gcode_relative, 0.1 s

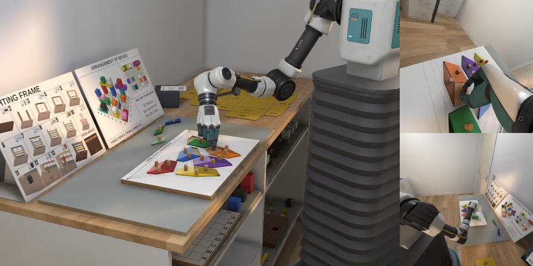R 490 -242 907, 4 4 -100, 57 82 5, 2, tips 15 34 124, 16 56 125, 7 45 63, -10 43 56, -22 41 51. Base. Camera 1580 1028 1567, -59 -73 -34, -78 63 0

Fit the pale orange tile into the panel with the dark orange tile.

G91 G1 X0.0 Y-0.2 Z0.6 A0.0 B0.0 C0.0 S0.0
M100 (thumb) -1.2 -7.2 2.1
M100 (index) -1.0 6.7 2.7
